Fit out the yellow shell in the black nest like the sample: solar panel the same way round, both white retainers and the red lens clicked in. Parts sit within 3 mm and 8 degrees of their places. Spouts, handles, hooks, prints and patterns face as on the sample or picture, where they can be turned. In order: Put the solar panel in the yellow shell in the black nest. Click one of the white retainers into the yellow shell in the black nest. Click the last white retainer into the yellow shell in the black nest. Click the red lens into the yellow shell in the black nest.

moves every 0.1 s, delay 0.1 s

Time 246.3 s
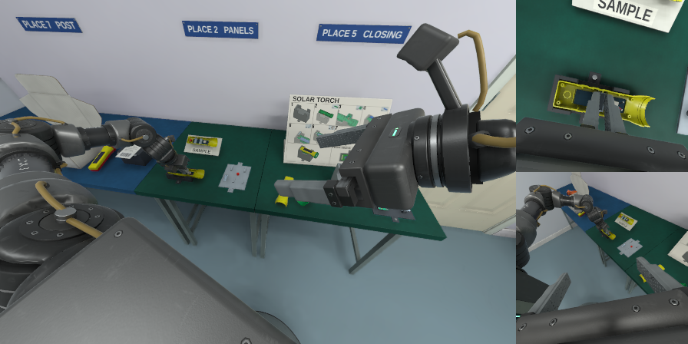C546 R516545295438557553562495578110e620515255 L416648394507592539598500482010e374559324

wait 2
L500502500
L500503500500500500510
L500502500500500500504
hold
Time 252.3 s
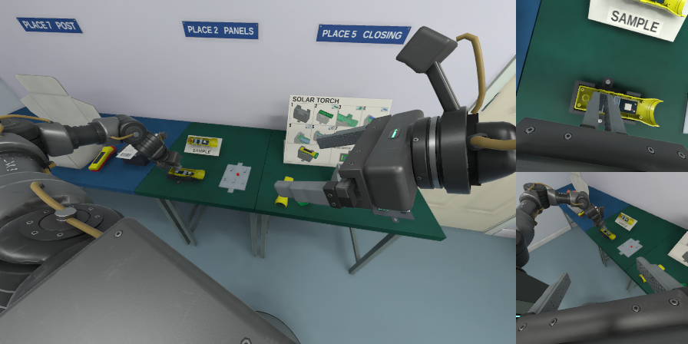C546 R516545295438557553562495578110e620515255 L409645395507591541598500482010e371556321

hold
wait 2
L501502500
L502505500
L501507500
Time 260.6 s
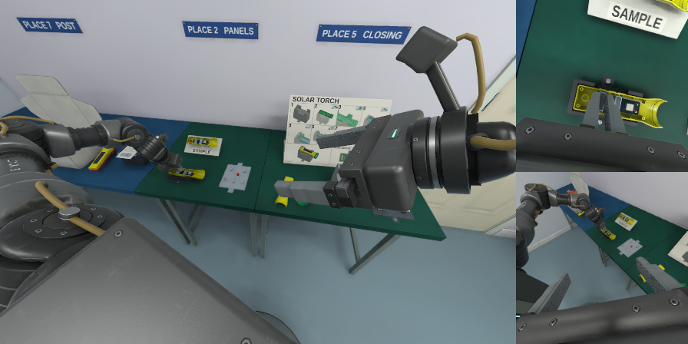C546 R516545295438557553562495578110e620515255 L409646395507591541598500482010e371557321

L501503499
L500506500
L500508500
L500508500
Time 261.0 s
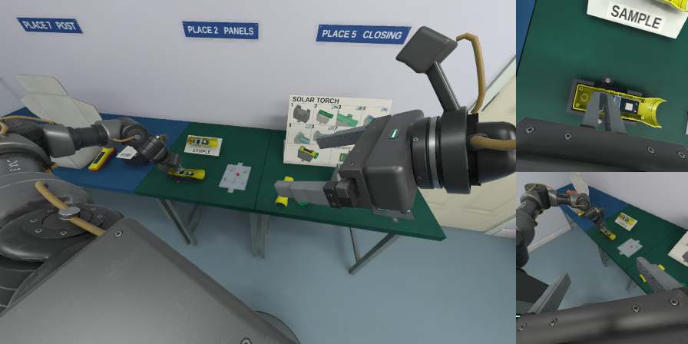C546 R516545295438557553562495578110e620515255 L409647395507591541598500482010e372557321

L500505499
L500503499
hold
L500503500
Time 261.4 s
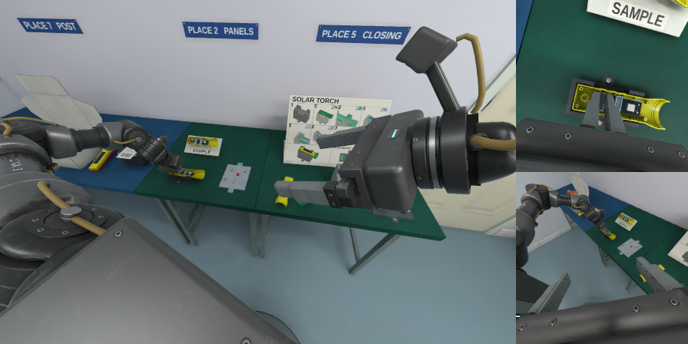C546 R516545295438557553562495578110e620515255 L409648395507591541598500482010e371558322

hold
L500505500
L500509500
L500512500
L500514500
L500515500
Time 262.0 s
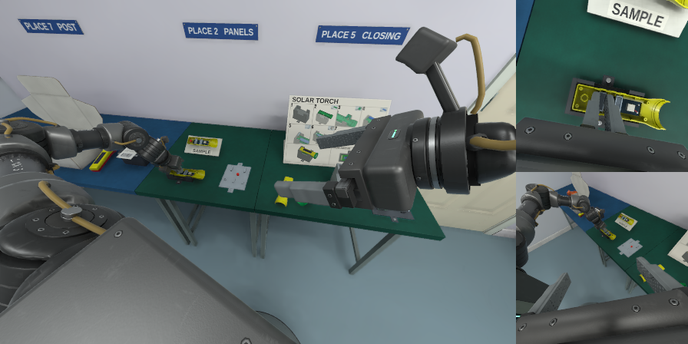C546 R516545295438557554562495578110e619515256 L409648396507590542598500483010e371558323

hold
L500512500
L500507500
L500503500
L500499500
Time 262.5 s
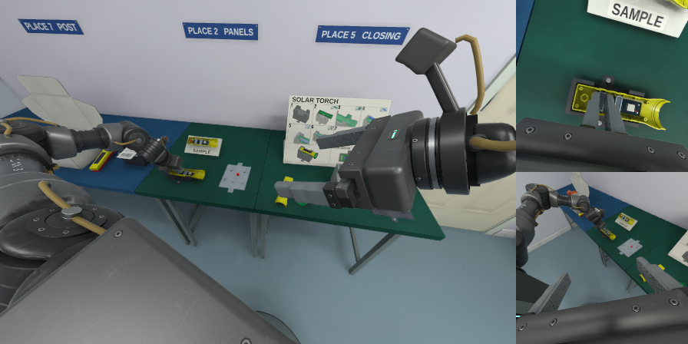C546 R516545295438557553562495578110e619515256 L409648395507591542598500482010e371558322

L500498500
L500497500
hold
hold
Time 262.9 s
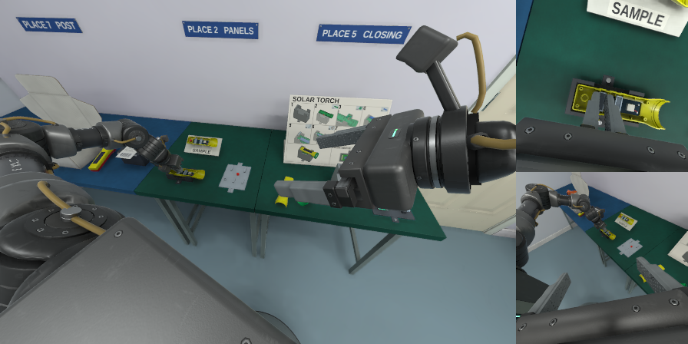C546 R516545295438557553562495578110e620515255 L410648395507591540598500482010e372557321

hold
L500501500
L500502500500500500510
L500502500500500500504
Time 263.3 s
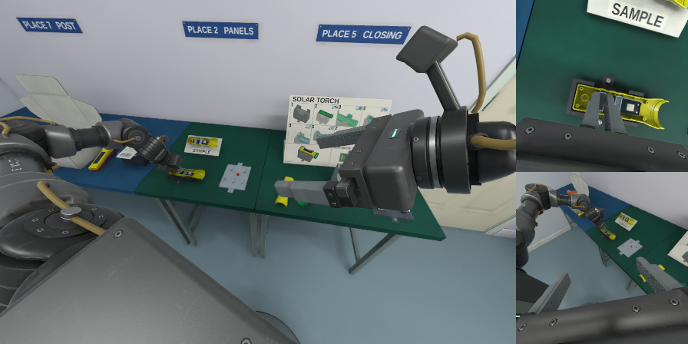C546 R516545295438557553562495578110e620515255 L409648395507591541598500482010e372558321

hold
hold
hold
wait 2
L500496500
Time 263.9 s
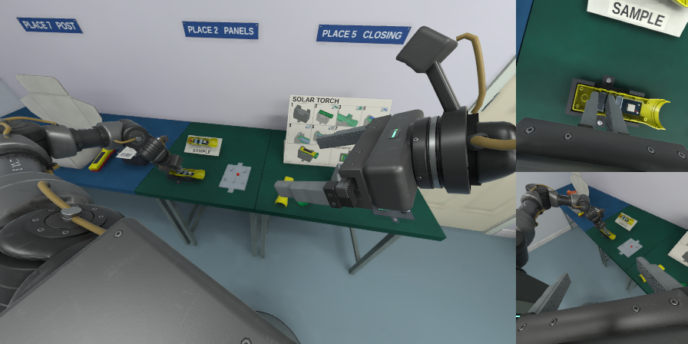C546 R516545295438557553562495578110e620515255 L409648395507591541598500482014e372558321

L500493500
L501494501
L501498503
L501500503
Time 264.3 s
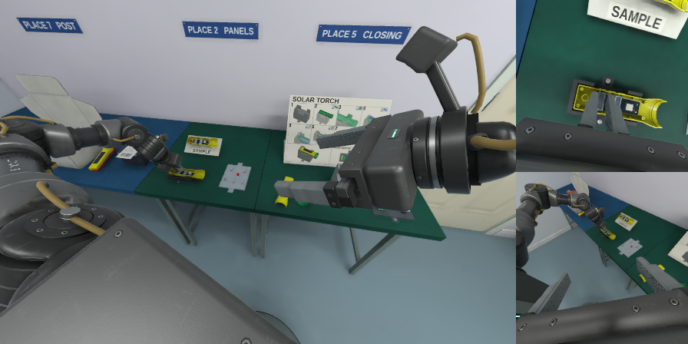C546 R516545295438557553562495578110e620515255 L410646396507591541598500482014e372557322

hold
hold
L500499500500500500486
hold
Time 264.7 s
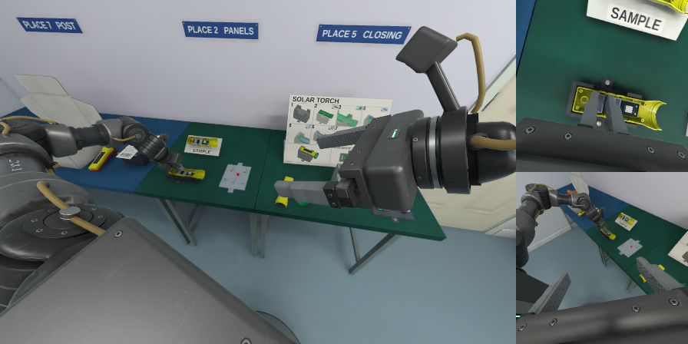C546 R516545295438557553562495578110e620515255 L410646396507591540598500482014e372558322

L500500500
hold
hold
L500502499
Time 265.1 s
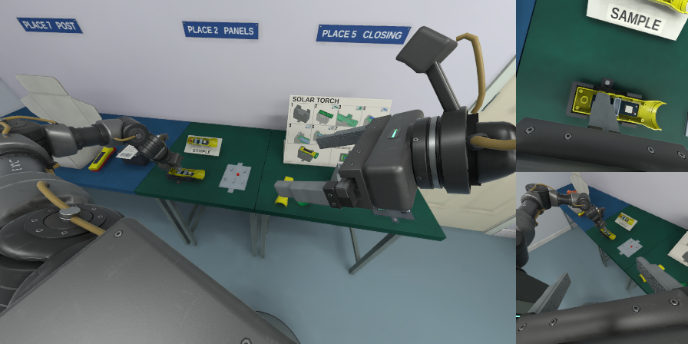C546 R516545295438557553562495578110e620515255 L410646396508591540598500482000e372558322

L500505499
L500509500
L500511500
L500513500
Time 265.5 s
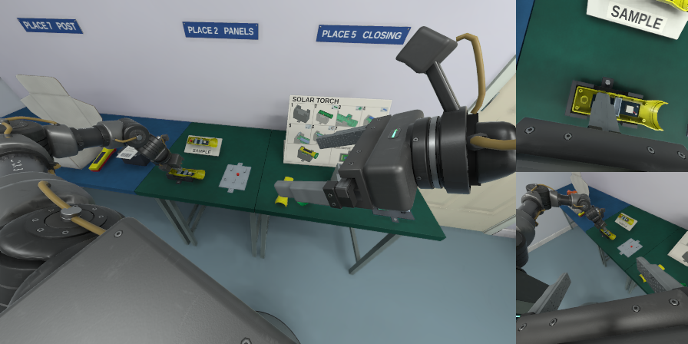C546 R516545295438557553562495578110e620515256 L410647396508591541598500482000e372558322

L500515500
L500516500
L500514500
L500509500
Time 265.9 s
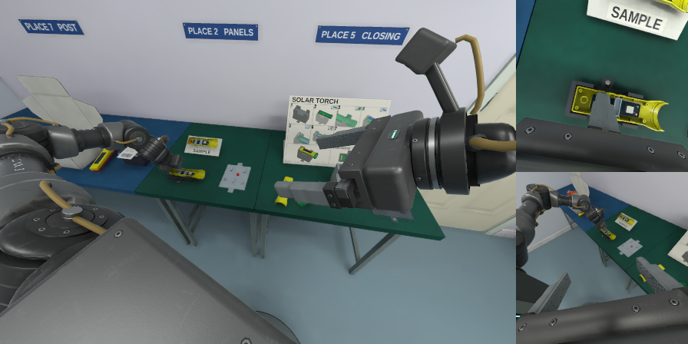C546 R516545295438557554562495578110e619515256 L409648397507590542598500483000e372558323

L499503500
L499499500
L500497500499500500514
L500497498
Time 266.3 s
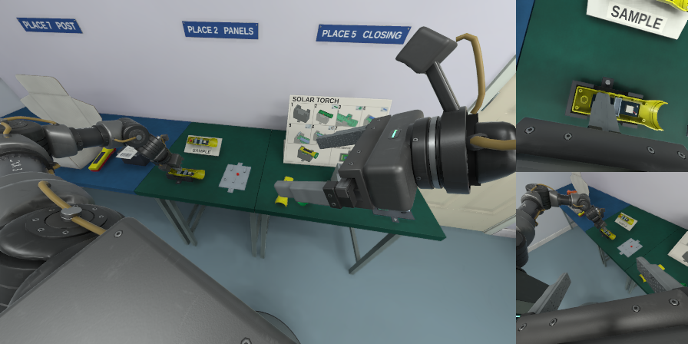C546 R516545295438557553562495578110e620515255 L410647396507591541598500482000e372558322

L500498496
hold
hold
L500502500
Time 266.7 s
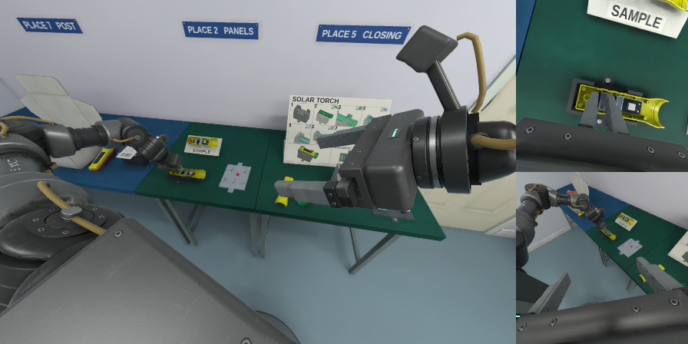C546 R516545295438557553562495578110e620515255 L409647395507591541598500482014e371557321

L500505500
L500505500
hold
hold
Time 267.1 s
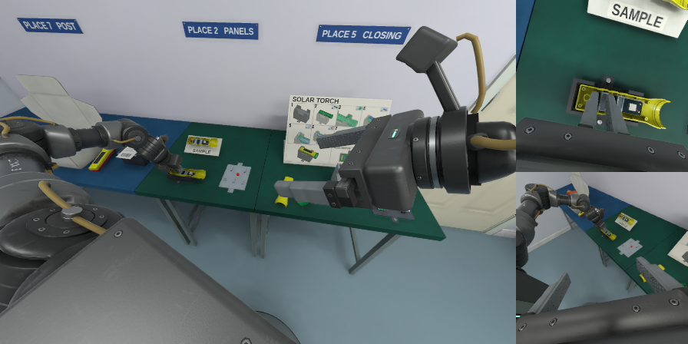C546 R516545295438557553562495578110e620515255 L409647395507591541598500482014e371558322

hold
L500503500500500500486
hold
hold
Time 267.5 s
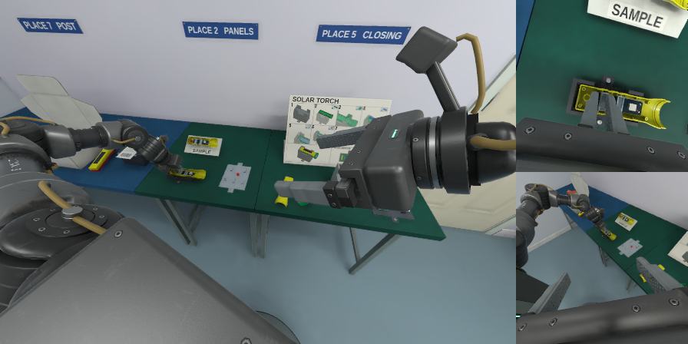C546 R516545295438557553562495578110e620515255 L409647395508591541598500482013e371557321

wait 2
L500503500
hold
L500501500
hold
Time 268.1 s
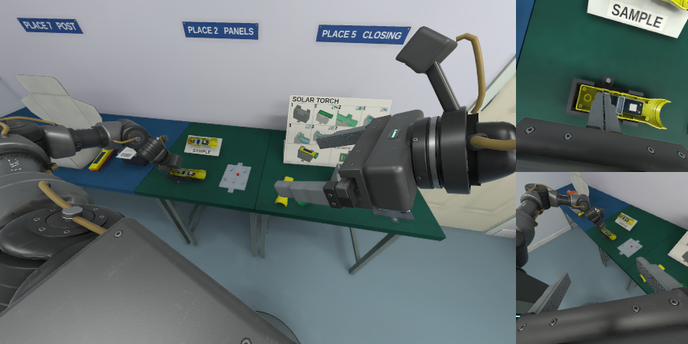C546 R516545295438557553562495578110e620515255 L409647395508591541598500482000e371557321

hold
hold
L500498500
L500496500498500501516
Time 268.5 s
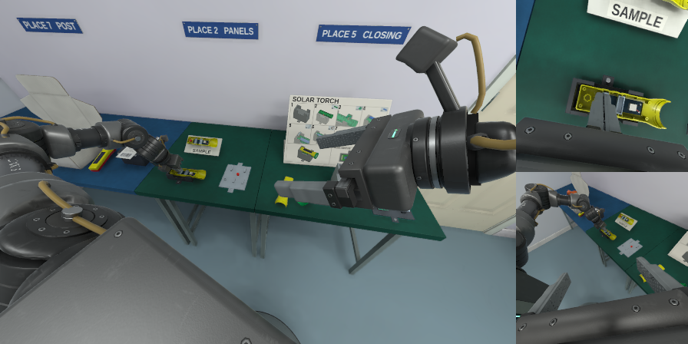C546 R516545295438557553562495578110e620515255 L409647395508591541598500482000e371557321

L501495500492500502500
L502497499485500503500
L502499498481500503500
L502500498479500504500
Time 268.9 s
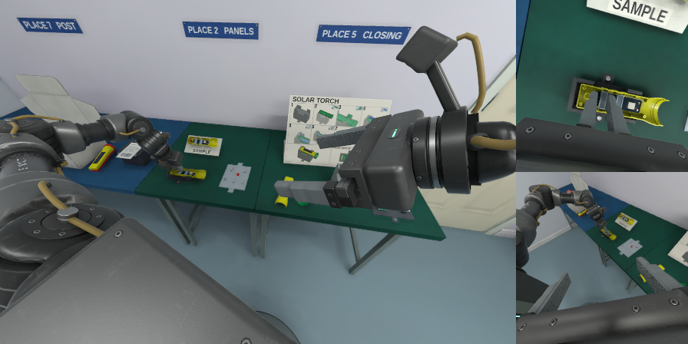C546 R516545295438557553562495578110e620515255 L410646395505596529598500482016e374559325

L502501497479500504500
L503501497480500504500e540507535
L502500497487500503500
hold
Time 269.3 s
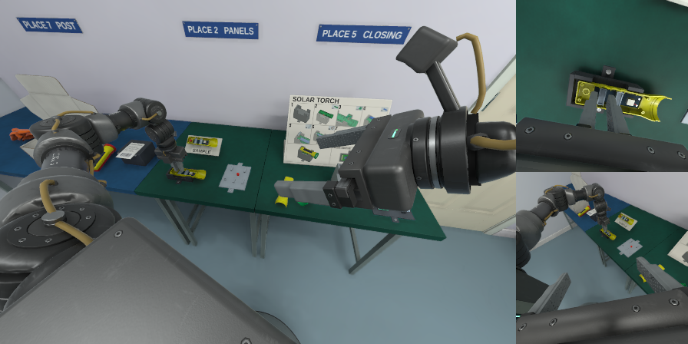C546 R516545295438557553562495578110e620515255 L411646393500600501598500482016e390564338

hold
L500500500500500500500
L500500500
hold
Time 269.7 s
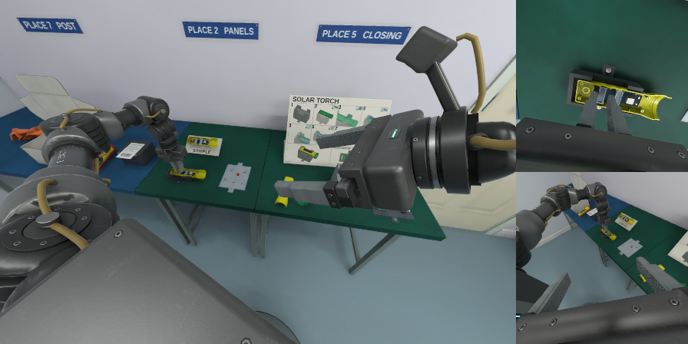C546 R516545295438557553562495578110e620515255 L411646393500600500598500482016e391564339

L500501500
L500504501499500500500
L499506501
L500507500e503499503
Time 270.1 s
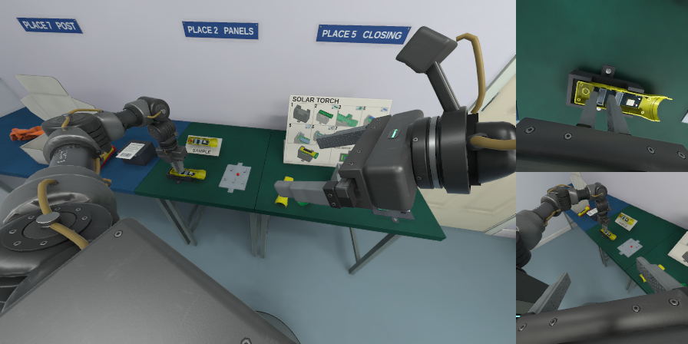C546 R516545295438557553562495578110e620515255 L411648394500600499598500482016e391564340

L500505500e500495500
L500502500
hold
L500500500
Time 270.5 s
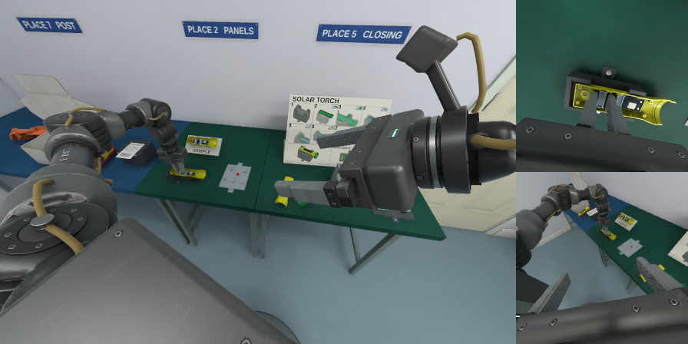C546 R516545295438557553562495578110e620515255 L411649394500600499598500482016e391563340

L500500500500500499484
hold
L500500500500500500500
hold
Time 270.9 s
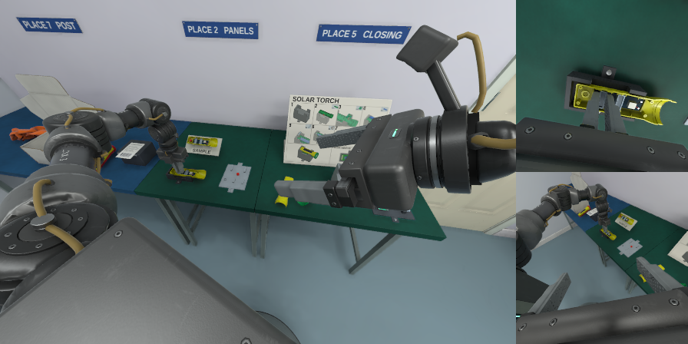C546 R516545295438557553562495578110e620515255 L411649394501600499598499482010e391563340

hold
L500499500
L500497500
L500493500e499493500
L500491499e498491499
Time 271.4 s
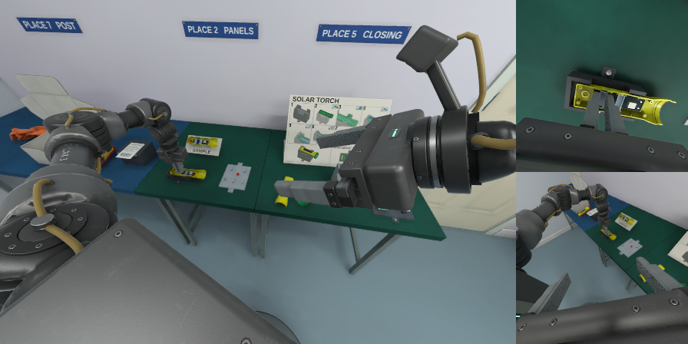C546 R516545295438557553562495578110e620515255 L411648394500600499598500482010e391562340

L500490499e498492498
L500491500e499494498
hold
L500498500
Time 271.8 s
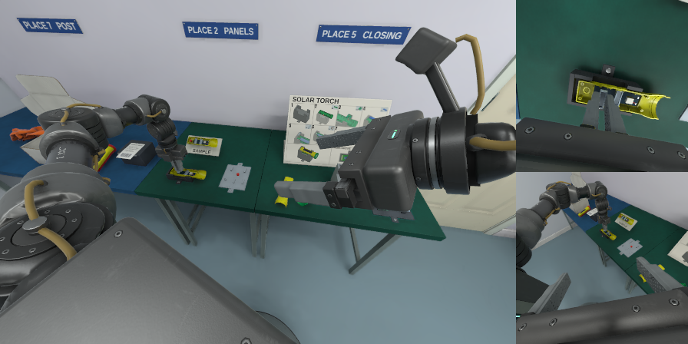C546 R516546295438557553562495578110e620515255 L411645394500600499598500482010e391560340

hold
hold
L500504499
L501508499501500500500
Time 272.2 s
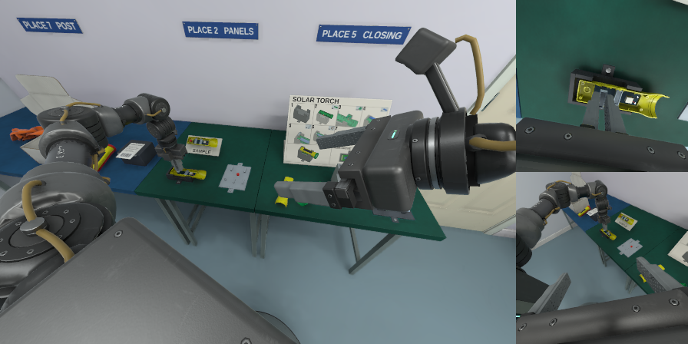C546 R516546295438557553562495578110e620515255 L411645394500600499598500482010e391560340

L501510499e499500499
L500509500e500498500
L500508500
L500508500
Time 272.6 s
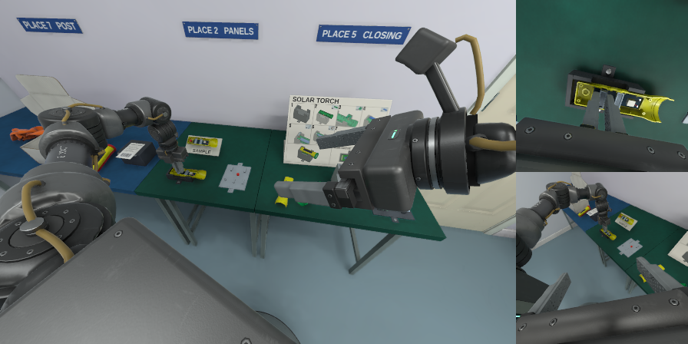C546 R516546295438557553562495578110e620515255 L411648393500600500598500482010e391560340

L500509500
L500512500
L500515500
L500517500
